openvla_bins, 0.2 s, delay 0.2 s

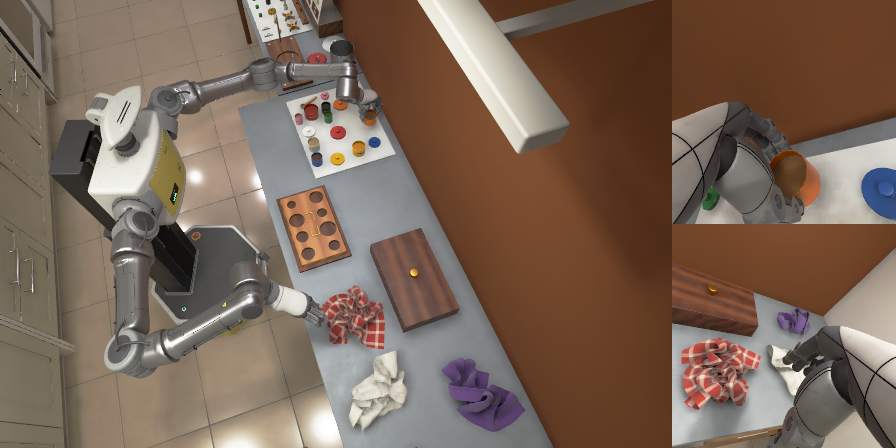R -102 241 1287, 3 46 89, 96 22 -15, 104, tips 9 -10 133, 25 112 135, 7 113 135, -11 113 131. L 137 -440 1848, 3 46 89, -75 60 -28, 48, tips 13 -18 134, 25 -83 135, 7 -83 135, -11 -43 66. Base. Camera 2366, -3 -46 -89

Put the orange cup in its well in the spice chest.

128 128 128 128 128 128 255 128 128 128 128 128 128 128 128 128 128 128 128 108 154 111 125 135 142 82 128 128 128 128 128 128 128 128 129 128 128 127 128 128 128
